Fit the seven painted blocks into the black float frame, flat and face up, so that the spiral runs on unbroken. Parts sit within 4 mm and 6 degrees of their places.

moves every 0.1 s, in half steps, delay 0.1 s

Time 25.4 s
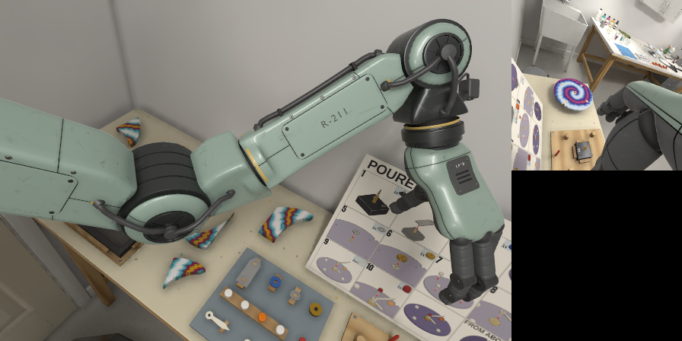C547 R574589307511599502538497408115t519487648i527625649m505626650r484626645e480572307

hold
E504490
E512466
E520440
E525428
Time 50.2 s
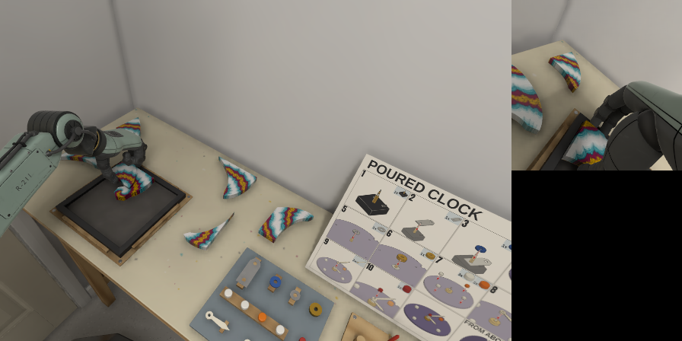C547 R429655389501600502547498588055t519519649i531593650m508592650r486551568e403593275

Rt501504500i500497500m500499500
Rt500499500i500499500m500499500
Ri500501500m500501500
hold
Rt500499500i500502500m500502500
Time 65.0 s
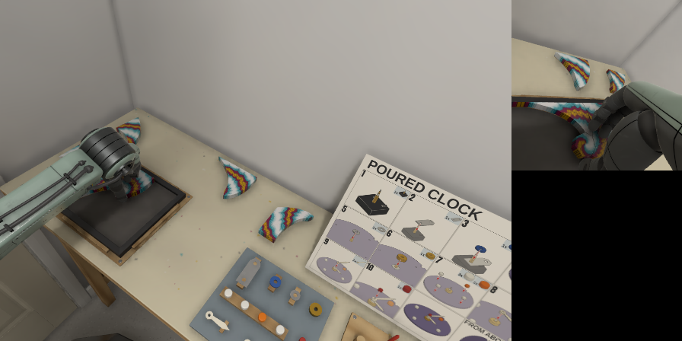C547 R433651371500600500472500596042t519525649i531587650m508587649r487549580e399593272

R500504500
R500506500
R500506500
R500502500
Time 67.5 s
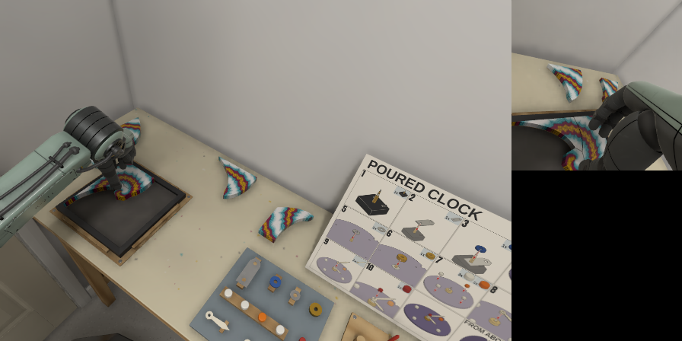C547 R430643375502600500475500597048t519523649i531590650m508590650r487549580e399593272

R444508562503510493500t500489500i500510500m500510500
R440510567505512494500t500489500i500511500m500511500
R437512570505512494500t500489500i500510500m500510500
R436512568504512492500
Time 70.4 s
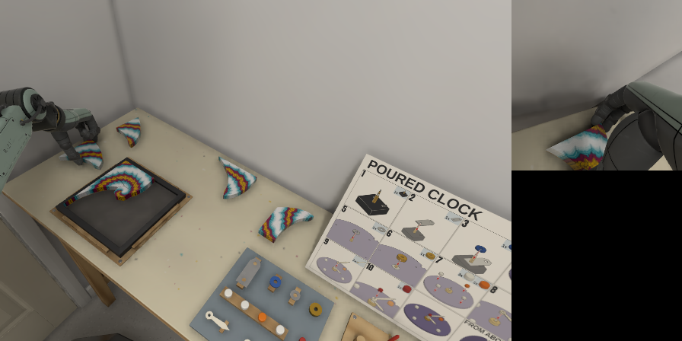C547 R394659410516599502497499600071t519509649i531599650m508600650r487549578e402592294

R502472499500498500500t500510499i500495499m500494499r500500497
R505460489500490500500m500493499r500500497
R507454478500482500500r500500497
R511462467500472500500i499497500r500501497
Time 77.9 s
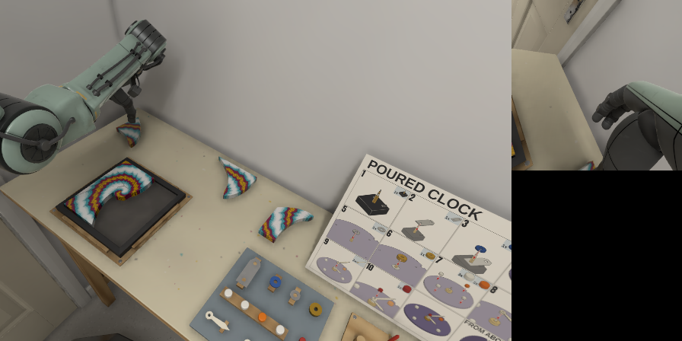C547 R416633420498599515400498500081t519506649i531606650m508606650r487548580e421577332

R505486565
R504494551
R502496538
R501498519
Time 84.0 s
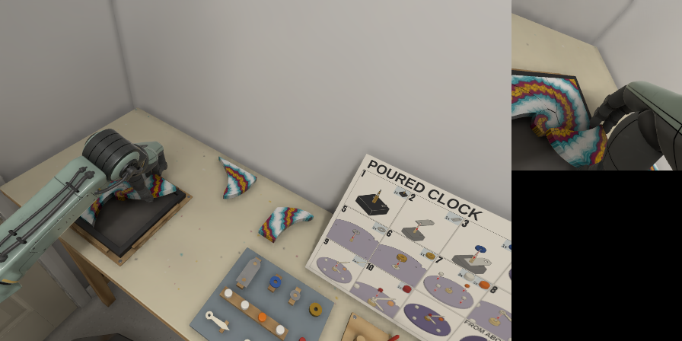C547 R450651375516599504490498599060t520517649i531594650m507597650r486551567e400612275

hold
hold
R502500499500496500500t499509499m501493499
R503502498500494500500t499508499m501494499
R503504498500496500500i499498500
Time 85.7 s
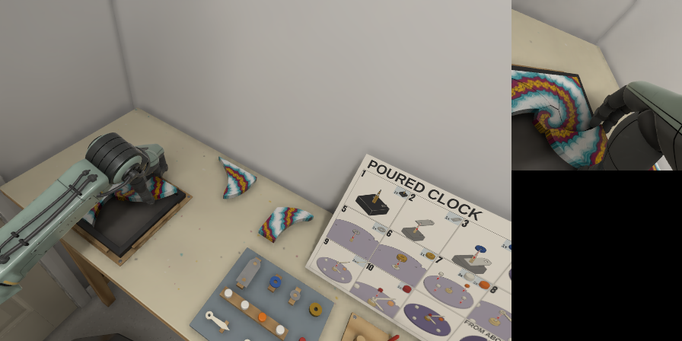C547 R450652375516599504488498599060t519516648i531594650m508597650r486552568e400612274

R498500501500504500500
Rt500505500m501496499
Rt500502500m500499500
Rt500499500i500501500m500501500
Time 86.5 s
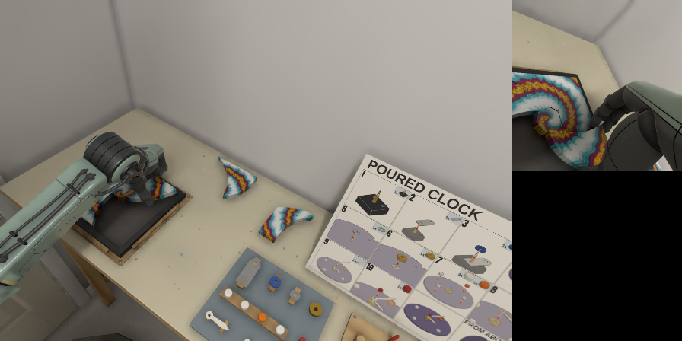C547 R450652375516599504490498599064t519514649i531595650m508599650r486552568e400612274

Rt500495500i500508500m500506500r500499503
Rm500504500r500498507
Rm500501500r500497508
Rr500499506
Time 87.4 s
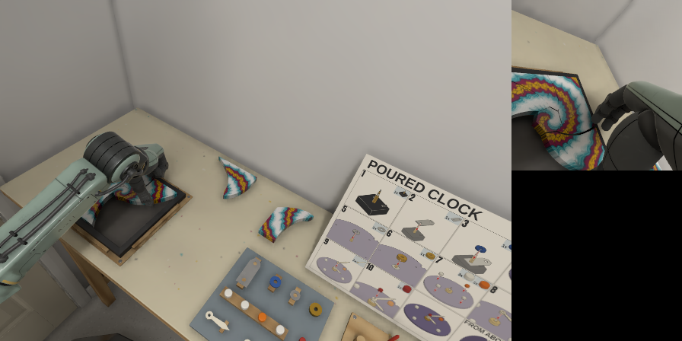C547 R450652375516599504490498599075t519509649i531603650m508603650r487548579e400612274

R506468498500506500500t501502500i500499500m501499499
R519474496501516502500t501506500i500497500m500497499r500500499
R531488492500526503500t500502500i500498500m500497500r500500501
R545494490500536503500t500502500m500498500r500500501
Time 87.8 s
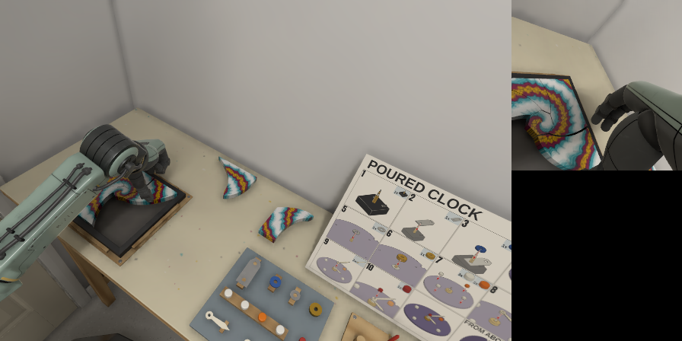C547 R452648374515599503496498600070t520512649i531601650m508601649r487549579e400612275

R553496489500544503500t500506500i500496500m500497500r500500498
R561498486501550502500t500501500i500499500m500499500r500500499
R568500486501554502500t500499500r500500501
R570500484502558503500m500501500
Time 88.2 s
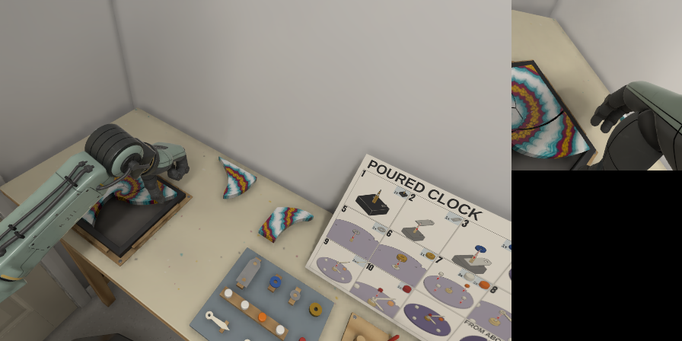C547 R463647371513599499529498596061t520517649i531597650m508598650r487549578e401612276

R572500483502560503500r500500501
R572500483501558502500
R572498483501558502500
R572500483503560500500
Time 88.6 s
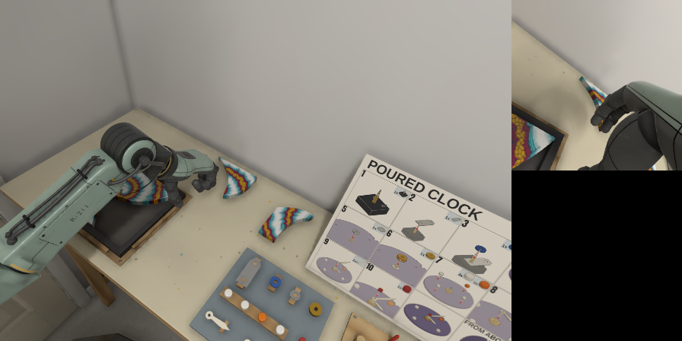C547 R479647367508600495567498574064t520515649i531598650m508598650r487549580e404612281

R572500483503560500500
R570500482503558500500
R570500482503558500500
R572500483503560500500
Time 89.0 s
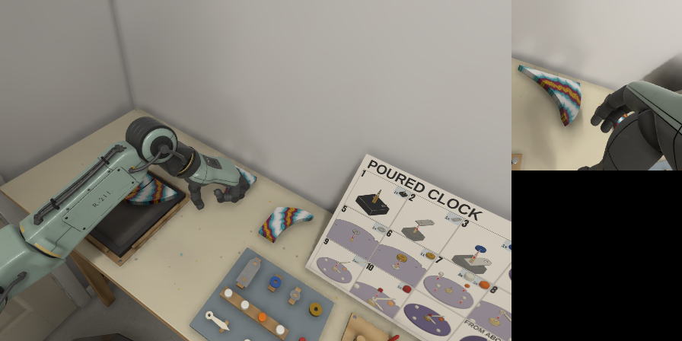C547 R494647363504600496593498537065t520514649i531598650m508598650r487549580e411612288

R572498483502560499500
R569498483502556499500
R564500483502552499500
R558500485502550499500
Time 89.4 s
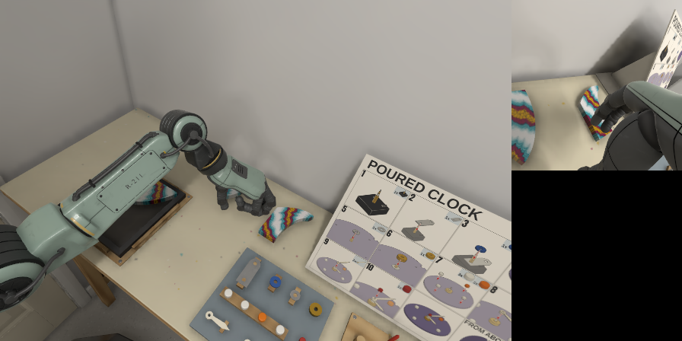C547 R510647359501600497600499492065t520514649i531598650m508598650r487549580e421609298

R552500487502544499500
R546500489502538499500
R539502489502534499500
R533504491500528497500
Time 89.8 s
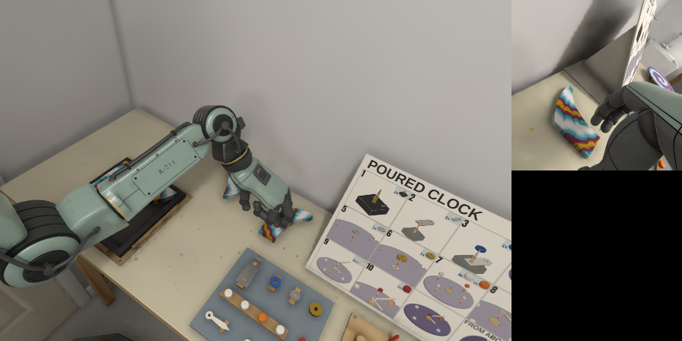C547 R522647356501600499591499459065t520514649i531598650m508598650r487549580e431605307

R527508493500524497500
R521510495502518499500
R517512496500512500500
R508508497500506500500
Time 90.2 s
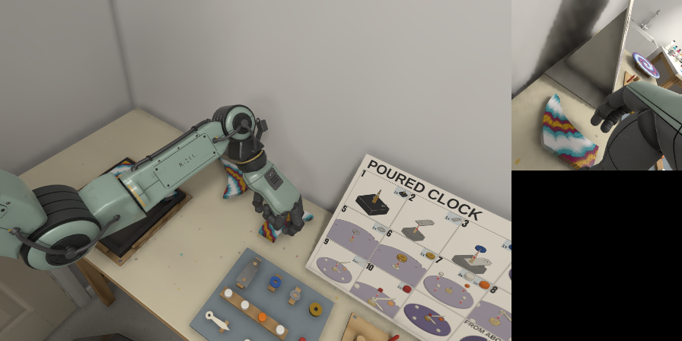C547 R528649355502600500582499442065t520514649i531598650m508598650r487549580e437601311

hold
hold
hold
R510504515
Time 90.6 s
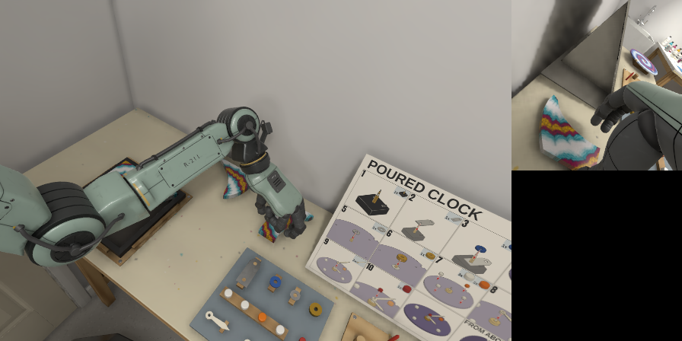C547 R529650354501600500580499440065t520514649i531598650m508598650r487549580e438601312

R519510526
R517524524
R512536516500498500500
R506532508
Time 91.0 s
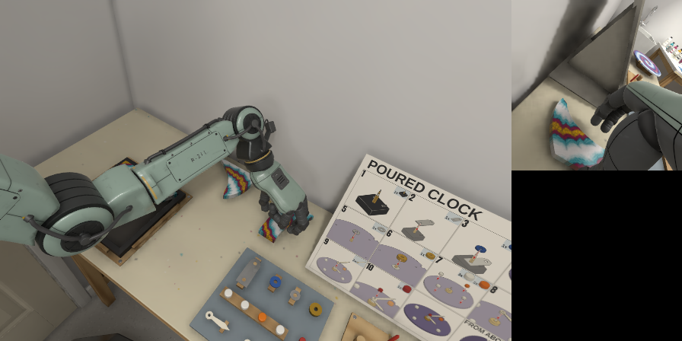C547 R532653359501600499580499440065t520514649i531598650m508598650r487549580e442598315

R501522502
R500512500
hold
hold
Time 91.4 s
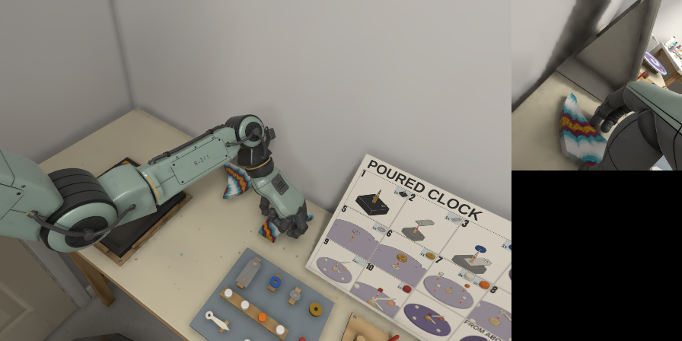C547 R533658360501600499580499441065t520514649i531598650m508598650r487549580e442598316

Rt500502500i500498500m500499500
Rt500505500i500495500m500495500
Rt500509500i500492500m500492500
Rt500511500i500490500m500490500
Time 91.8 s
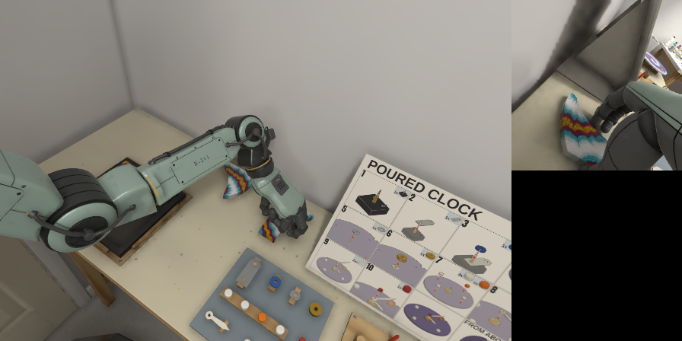C547 R533658360501600500580499441061t520516649i531596650m508597650r487549580e442598316

Rt500511500i500489500m500489500
Rt500499500i500499500m500501500
Rt501503499i499498499m500502499r500500498
Rt501508498i499497499m500500499r500500496
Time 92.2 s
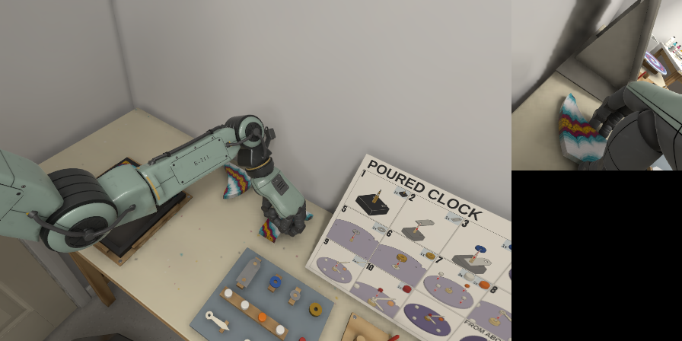C547 R533658360502600500580499441048t519521649i531590651m508588650r487549580e442598316

R500498500t501510498i499496499m500497499
R500484500t501510499i499493499m500495499r500500496
R496470501r500500497
R482456506500492500500r500500497
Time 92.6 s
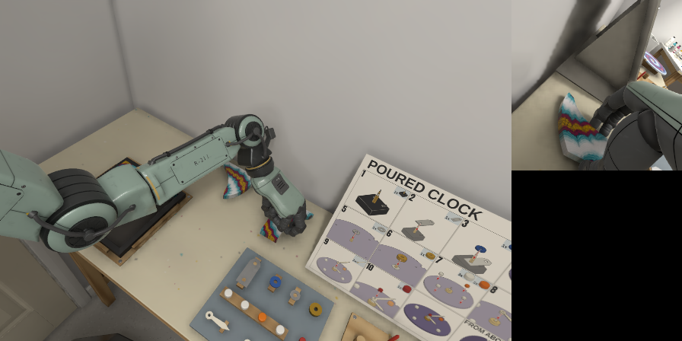C547 R533657360501600499580499441047t519524648i531590650m508589649r487549576e442598316

R467450512500484500500r500501497
R451456518500476500500r500501497
R440464523500470500500
R442474522500470500500r500501497
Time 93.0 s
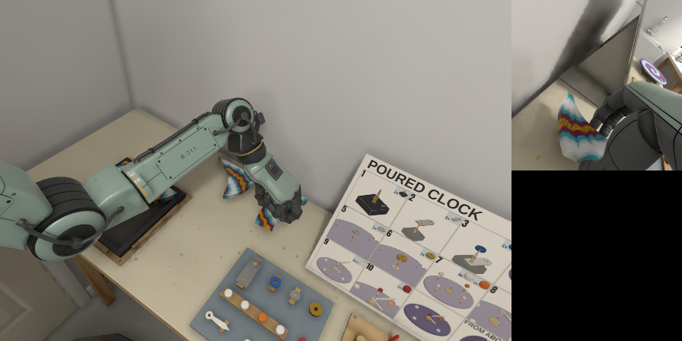C547 R526647362502600500587498450047t519523649i530590650m508588649r487549572e437601313

R451482520500474500500
R460490516498480501500
R469496512498486501500i500494499r500501498
R483498507500492500500
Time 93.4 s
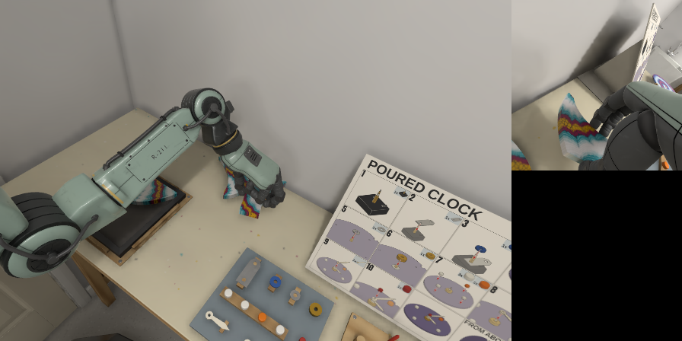C547 R515643366502600500595498468047t519523649i530590650m508588649r486550569e429605309

hold
hold
R502500499501500502500
hold
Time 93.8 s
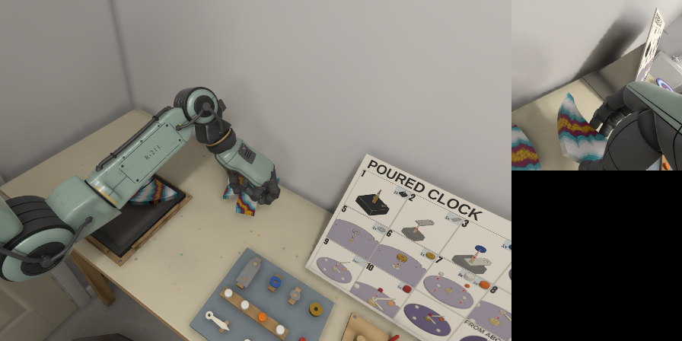C547 R513642367502600500596498472047t519523649i531589650m509588649r486551567e427606308

hold
B499500500
B493500500
B482500500
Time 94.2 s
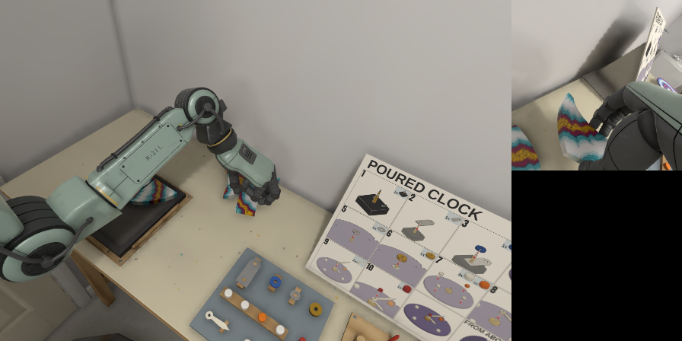C547 R513643367502600500596498472047t519523649i531589650m509588649r486551567e427606308

B469500500
B458500500
B451500499
B448500499
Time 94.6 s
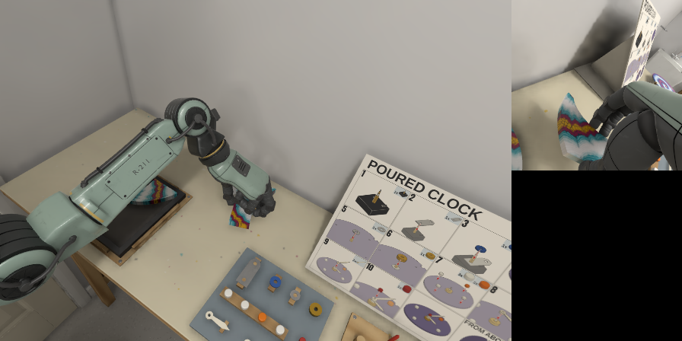C547 R509643356502600500596498472047t519523649i531589650m509588649r486551567e423606296

B449500500
B453500500
B461500500
B471500500
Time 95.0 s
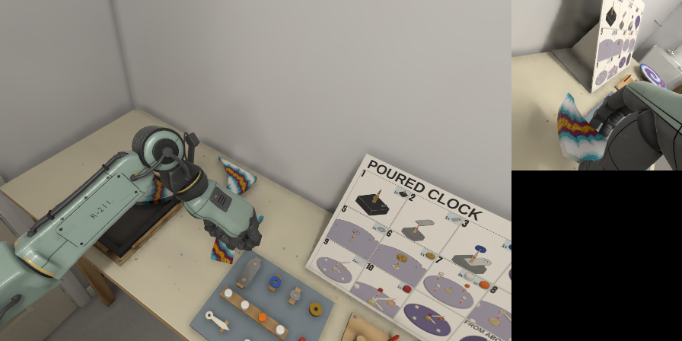C547 R501642334502600500596498472047t519523649i531589650m509588649r486551567e415606275

B483500500
hold
hold
hold
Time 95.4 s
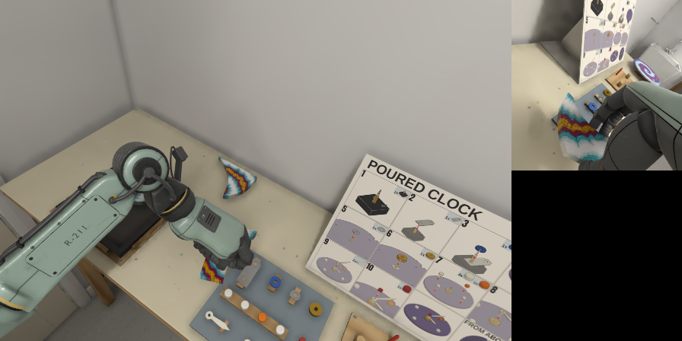C547 R497642326502600501596498472047t519523649i531589650m509588649r486551567e412606267

hold
hold
hold
hold
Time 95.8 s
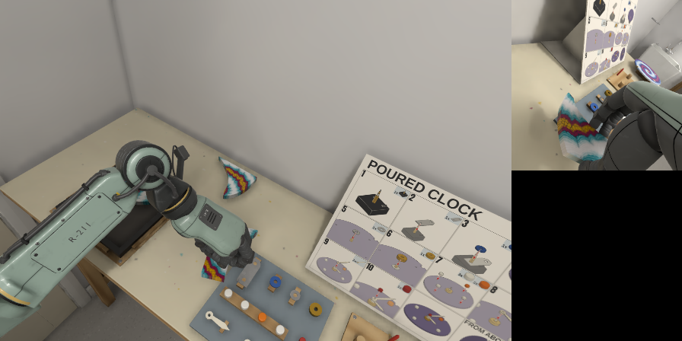C547 R498642326502600500596498472047t519523649i531589650m509588649r486551567e412606267

hold
R488500504500494500500t502510498
R473498507500486500500
R461500511500480500500
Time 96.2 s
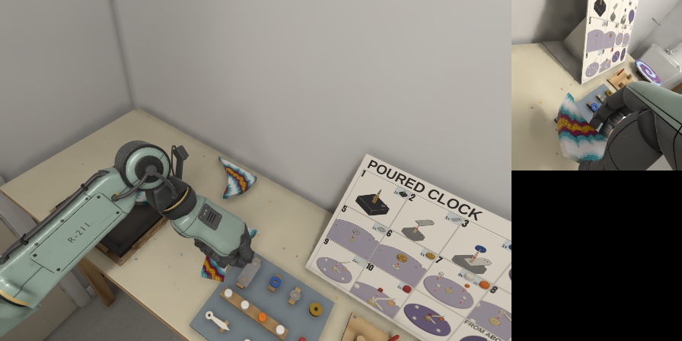C547 R497643327502600500596498474047t519523649i531589650m509588649r486551567e411606266

R451502513500474500500
R440504519500466500500
R429506524500462500500
R417508525500456500500
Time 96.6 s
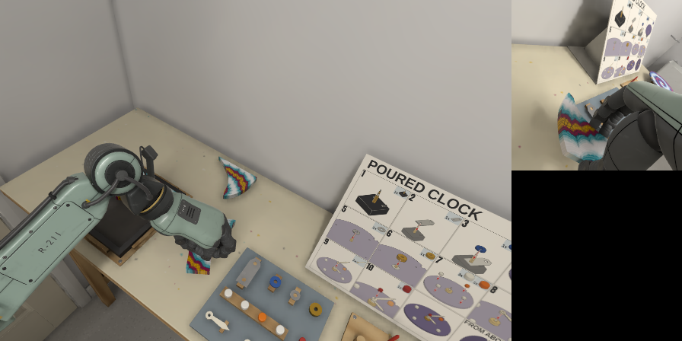C547 R486643330502600500600498494047t520523648i531590650m509588649r486551567e405609261

R411510527501452502500
R409512528501452502500
R409512528501452502500
R414510527501452502500
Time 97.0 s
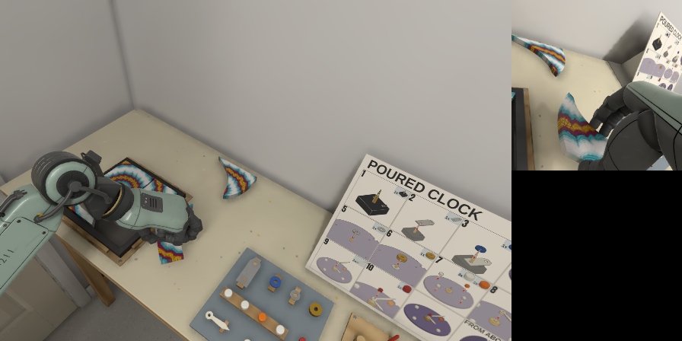C547 R467645336502600500596498529047t520523648i531590650m509588649r486551567e396611251

R418506527501454502500
R426504524501460502500
R434504521501464502500
R442506519500468503500
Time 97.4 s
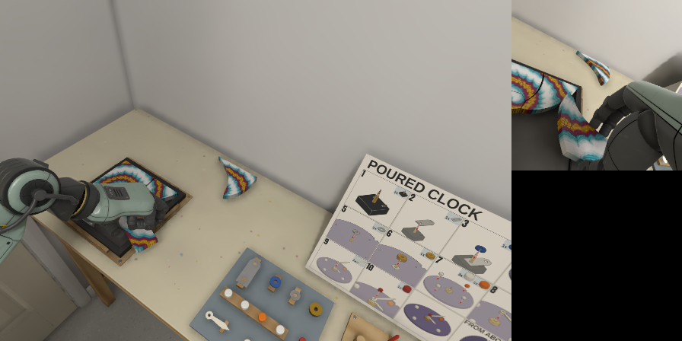C547 R449647342502600501580498559047t520523648i531590650m509588649r486551567e391612244

R450506516500474503500
R460508514501478502500
R468510511500482500500
R479512505500490500500
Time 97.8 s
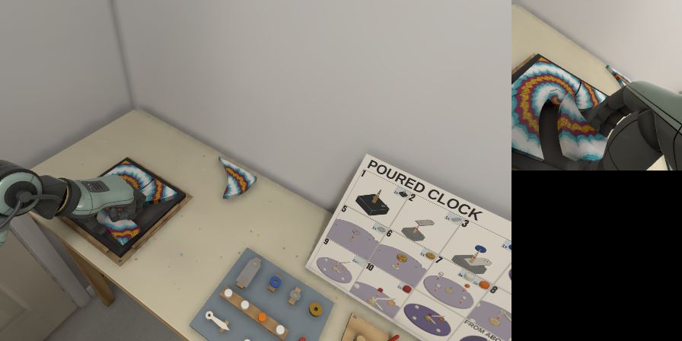C547 R437648346501600501566498575047t520523648i531590650m509588649r486551567e389612241

R490514503501494502500
R497510502
hold
hold
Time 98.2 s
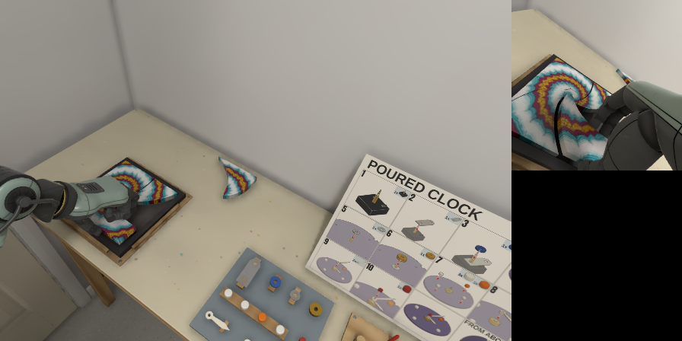C547 R434651346501600501561499579047t520523648i531590650m509588649r486551567e389612240

hold
R499498498500496500500t501508499
R499500498500492500500i500495499m499497499
R500504500m499497500
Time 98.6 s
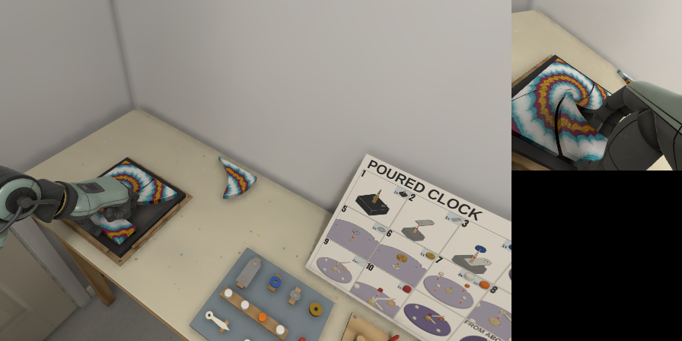C547 R434651346501600501560499580047t520523648i531590650m509588649r486551567e389612240

R500510500t501507500m499498500
R498510501500502500500i499495500
R497508502500504500500t501507499
R497504502
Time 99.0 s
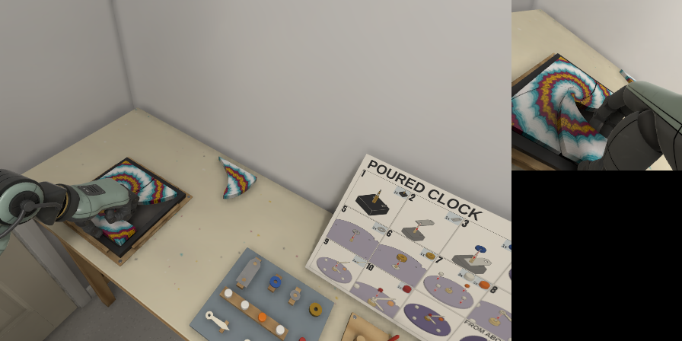C547 R434653347501600501559499581047t520523649i531590650m508588649r486551567e389612240

R497502502500502500500
R498506501t500507499r500500501
R500510500
hold
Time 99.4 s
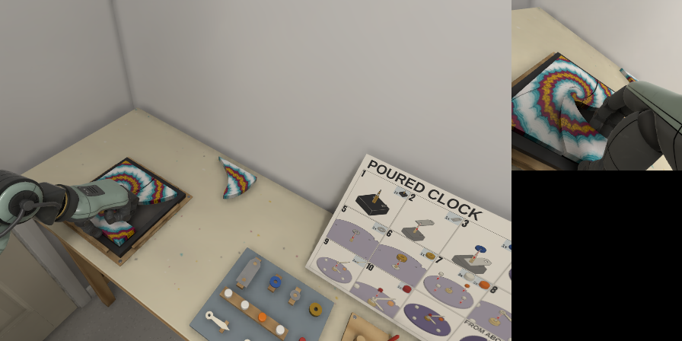C547 R433654347501600501560499580047t520523649i531590650m507588649r486551568e389612240

hold
Rt500505500i500497500m500498500
Rt500502500i500499500m500499500
Rt500499500i500501500m500501500
hold
Rt500499500i500501500m500501500
